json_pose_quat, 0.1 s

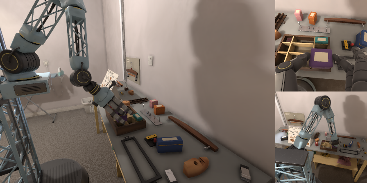R 510 -360 137, 67 -5 -74, -7 -100 0, 68, tips 0 -46 176, 30 103 172, 0 45 178, -30 103 172. Camera 251 -1014 463, 48 83 -30, 86 -51 -2
{"arm": {"position": [0.510, -0.360, 0.137], "rotation": [0.012, 0.933, -0.034, 0.359], "gripper": 0.068, "thumb": [0.000, -0.046, 0.176], "index": [0.030, 0.103, 0.172], "middle": [0.000, 0.045, 0.178], "ring": [-0.030, 0.103, 0.172]}}

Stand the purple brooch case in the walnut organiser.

{"arm": {"position": [0.510, -0.361, 0.124], "rotation": [0.016, 0.934, -0.034, 0.355], "gripper": 0.053, "thumb": [0.000, -0.041, 0.175], "middle": [0.000, 0.037, 0.177], "ring": [-0.030, 0.102, 0.172]}}
